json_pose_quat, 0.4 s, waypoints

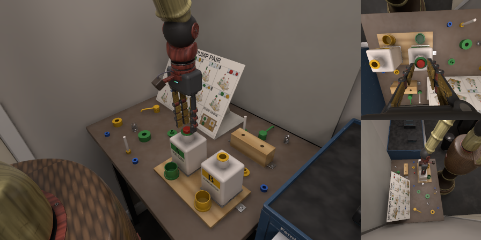R 460 264 182, 0 0 -100, -16 99 0, 38. Base. Camera 193 -232 610, 36 72 -59, 87 -49 -8
{"arm": {"position": [0.460, 0.264, 0.182], "rotation": [0.002, -0.082, 0.997, 0.000], "gripper": 0.038}, "base": [0.000, 0.000, 0.000]}

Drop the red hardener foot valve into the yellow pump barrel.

{"arm": {"position": [0.532, 0.256, 0.170], "gripper": 0.035}}
